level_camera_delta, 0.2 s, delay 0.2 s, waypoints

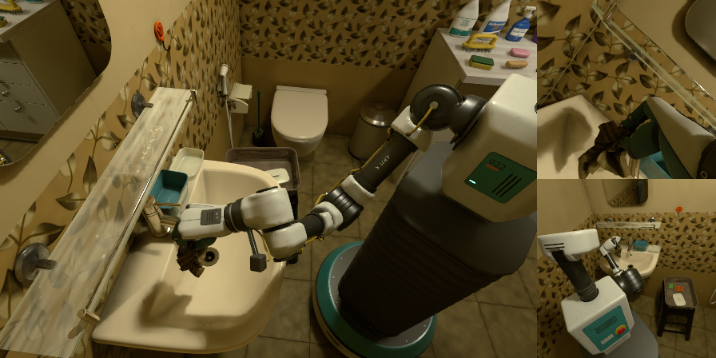R -165 571 277, -48 88 1, -88 -47 -8, 0, tips 16 34 123, 24 46 124, 6 44 124, -10 43 56, -22 42 51. Base. Camera 1566, 2 77 63, 100 -3 0

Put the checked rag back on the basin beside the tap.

R445511506505501501500t504534483i492484492m498487491r500500501l501500500 B500500500
